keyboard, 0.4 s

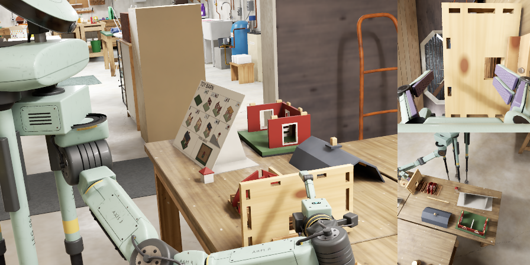R 211 479 1109, -3 0 100, 0 100 0, 118. Base. Camera 614, -2 26 97, 100 7 0

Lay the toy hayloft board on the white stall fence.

> a1 w5
